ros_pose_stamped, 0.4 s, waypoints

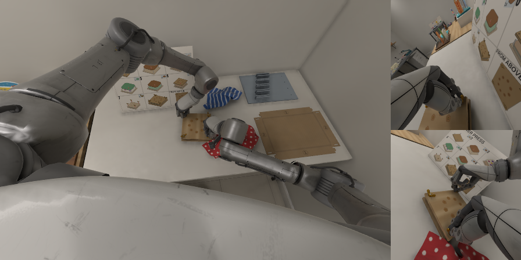R 466 13 53, 0 0 -100, 76 65 0, 0, tips 18 45 133, 25 53 134, 10 58 136, -11 47 60. L 562 155 52, 0 -1 -100, 60 -80 1, 0, tips 18 -46 132, 26 -60 136, 6 -55 133, -10 -44 65. Base. Camera 119 12 736, 46 9 -88, 19 -98 0
right_pose: {position: {x: 0.4662, y: 0.0126, z: 0.0529}, orientation: {x: -0.419, y: -0.908, z: -0.002, w: 0.001}}
right_gripper: {position: 0.0000}
right_thumb: {thumb_x: 0.0177, thumb_y: 0.0453, thumb_z: 0.1333}
right_index: {index_x: 0.0251, index_y: 0.0529, index_z: 0.1345}
right_middle: {middle_x: 0.0100, middle_y: 0.0578, middle_z: 0.1356}
right_ring: {ring_x: -0.0112, ring_y: 0.0466, ring_z: 0.0605}
left_pose: {position: {x: 0.5617, y: 0.1552, z: 0.0520}, orientation: {x: 0.949, y: 0.316, z: 0.000, w: 0.004}}
left_gripper: {position: 0.0000}
left_thumb: {thumb_x: 0.0180, thumb_y: -0.0464, thumb_z: 0.1324}
left_index: {index_x: 0.0260, index_y: -0.0597, index_z: 0.1362}
left_middle: {middle_x: 0.0064, middle_y: -0.0548, middle_z: 0.1334}
left_ring: {ring_x: -0.0105, ring_y: -0.0444, ring_z: 0.0650}
base: {forward: 0.0000, left: 0.0000, turn_left: 0.000}

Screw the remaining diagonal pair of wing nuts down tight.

right_pose: {position: {x: 0.4659, y: 0.0120, z: 0.0511}, orientation: {x: -0.450, y: -0.893, z: -0.001, w: 0.002}}
right_thumb: {thumb_x: 0.0207, thumb_y: 0.0730, thumb_z: 0.1195}
right_index: {index_x: 0.0218, index_y: 0.0415, index_z: 0.1292}
right_middle: {middle_x: 0.0050, middle_y: 0.0424, middle_z: 0.1268}
right_ring: {ring_x: -0.0112, ring_y: 0.0465, ring_z: 0.0604}
left_pose: {position: {x: 0.5623, y: 0.1565, z: 0.0513}, orientation: {x: 0.981, y: 0.193, z: -0.002, w: -0.001}}
left_thumb: {thumb_x: 0.0199, thumb_y: -0.0626, thumb_z: 0.1258}
left_index: {index_x: 0.0231, index_y: -0.0473, index_z: 0.1321}
left_middle: {middle_x: 0.0061, middle_y: -0.0489, middle_z: 0.1311}
left_ring: {ring_x: -0.0105, ring_y: -0.0454, ring_z: 0.0638}
base: {forward: 0.0000, left: -0.0001, turn_left: 0.000}
